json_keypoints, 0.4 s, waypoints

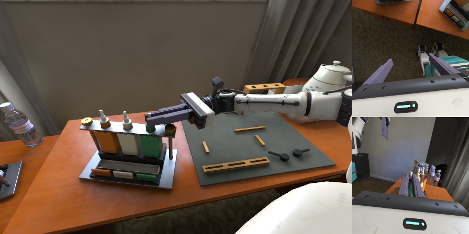R 452 -173 174, 19 98 3, 98 -19 1, 12. L 281 301 366, 0 0 -100, 0 -100 0, 128. Base. Head -34 37. Camera 142 -48 432, 66 -44 -61, -56 -83 0
{"right": {"points": [429.5, -290.8, 170.3, 436.1, -170.0, 173.5, 467.4, -175.9, 173.7]}, "left": {"points": [280.4, 301.5, 486.2, 280.8, 227.2, 366.4, 280.5, 375.2, 366.1]}, "base": [0.0, 0.0, 0.000], "head": [-0.593, 0.652]}

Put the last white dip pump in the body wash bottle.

{"right": {"points": [428.7, -290.2, 171.2, 429.4, -168.3, 174.5, 472.5, -176.4, 174.7]}, "left": {"points": [280.3, 301.3, 486.4, 280.6, 227.0, 366.5, 280.3, 375.0, 366.2]}, "head": [-0.592, 0.652]}
